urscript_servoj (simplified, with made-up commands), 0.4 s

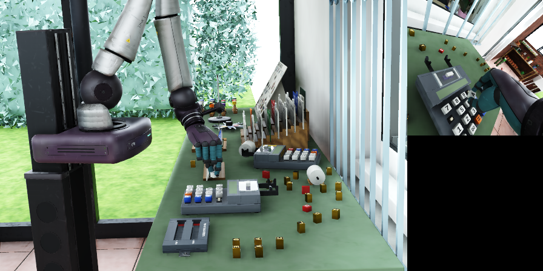R joints -31 31 1 141 88 -46 -11, 364 21 102, 11 -12 -99, 65 -74 17, 6, tips 15 31 124, 16 59 125, 7 45 63, -10 42 56, -22 42 51. Torso joints 718. Base. Camera 708 -1361 501, -25 95 -21, 97 25 -5
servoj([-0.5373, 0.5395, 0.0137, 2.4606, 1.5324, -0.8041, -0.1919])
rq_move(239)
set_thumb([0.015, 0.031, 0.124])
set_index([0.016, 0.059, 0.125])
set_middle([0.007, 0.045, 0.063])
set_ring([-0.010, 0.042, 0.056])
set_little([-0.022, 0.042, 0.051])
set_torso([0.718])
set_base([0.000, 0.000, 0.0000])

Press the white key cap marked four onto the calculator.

servoj([-0.5929, 0.6671, 0.1337, 2.2213, 2.1743, -1.0031, -0.2303])
rq_move(255)
set_thumb([0.017, 0.043, 0.121])
set_index([0.018, 0.049, 0.122])
set_middle([0.007, 0.046, 0.062])
set_ring([-0.010, 0.043, 0.055])
set_little([-0.021, 0.041, 0.052])
